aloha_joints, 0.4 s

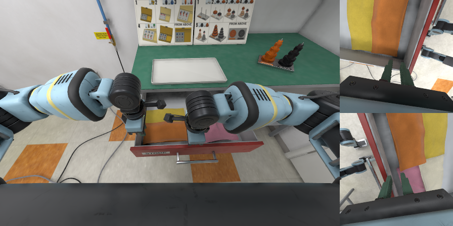R joints 107 29 -87 124 71 -96 3, 396 -83 813, 11 -3 -99, 99 3 11, 24. L joints 109 34 -84 120 81 -94 -3, 415 107 830, -1 -1 -100, -100 -4 1, 21. Torso joints 349. Base. Head 0 54. Camera 206 0 1239, 58 0 -81, 0 -100 0
[1.902, 0.588, -1.471, 2.090, 1.418, -1.635, -0.048, 0.19, 1.859, 0.498, -1.514, 2.171, 1.245, -1.684, 0.050, 0.22, 0.349, 0.000, 0.000, 0.000, -0.001, 0.950]

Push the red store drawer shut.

[1.931, 0.688, -1.432, 2.120, 1.472, -1.658, -0.117, 0.23, 1.875, 0.450, -1.646, 2.372, 1.050, -1.783, 0.314, 0.27, 0.349, 0.000, 0.000, 0.000, -0.002, 0.950]
